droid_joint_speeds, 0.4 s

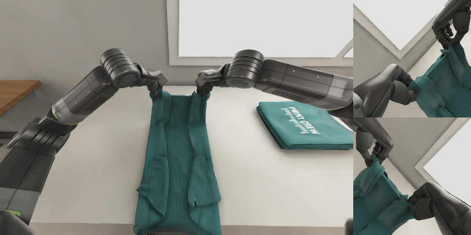R joints 103 44 -86 113 58 -65 57, 545 -103 994, 20 7 -98, 92 32 21, 1, tips 14 36 125, 22 52 126, 1 52 126, -13 48 122, -28 49 109. L joints 76 31 -52 110 46 -85 42, 549 74 993, 19 -8 -98, -92 34 -20, 0, tips 15 -34 124, 21 -49 125, 3 -48 126, -13 -47 121, -28 -48 109. Torso joints 225. Base. Head 0 42. Camera 130 0 1309, 67 0 -75, 0 -100 0

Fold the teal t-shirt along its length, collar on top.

[0.13, 0.11, 0.13, 0.34, 0.05, -0.19, 0.18, 1.00, 0.000, 0.000, 0.000, 0.000, 0.000, 0.000, 0.000, 0.000, 0.000, 0.000, 0.000, 0.000, 0.000, 0.000, 0.000, 0.11, 0.08, 0.07, 0.37, 0.08, -0.22, 0.24, 1.00, 0.000, 0.000, 0.000, 0.000, 0.000, 0.000, 0.000, 0.000, 0.000, 0.000, 0.000, 0.000, 0.000, 0.000, 0.000, 0.000, 0.000, 0.000, 0.000, 0.00, 0.00]
